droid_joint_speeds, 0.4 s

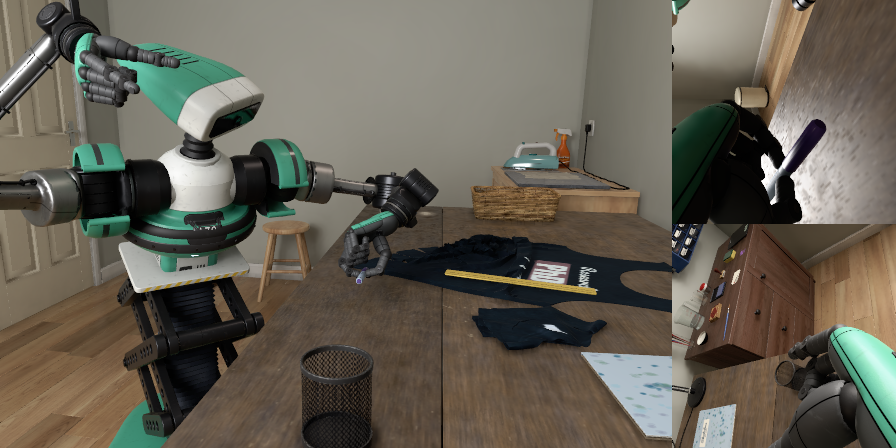R joints 114 59 -30 123 -104 96 -42, 512 -181 1169, 60 76 -27, 67 -65 -36, 72, tips 15 -12 123, 16 105 124, 6 43 75, -10 40 67, -22 39 59. L joints 72 73 -44 113 126 -75 -113, 499 188 806, 45 -40 -80, 69 73 2, 1, tips 17 -35 106, 19 -57 107, 7 -44 63, -10 -42 56, -22 -41 51. Torso joints 75. Camera 1253 -369 1114, -82 54 -21, 55 83 0

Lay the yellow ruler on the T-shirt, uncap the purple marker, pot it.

[0.02, -0.08, -0.11, 0.00, -0.07, 0.01, -0.13, 0.44, 0.001, 0.034, 0.002, 0.000, -0.036, -0.001, 0.000, 0.000, 0.000, 0.000, 0.000, 0.000, 0.000, 0.000, 0.000, 0.04, -0.02, -0.01, -0.03, 0.06, 0.04, 0.30, 1.00, 0.000, 0.000, 0.000, 0.000, 0.000, 0.000, 0.000, 0.000, 0.000, 0.000, 0.000, 0.000, 0.000, 0.000, 0.000, 0.001]
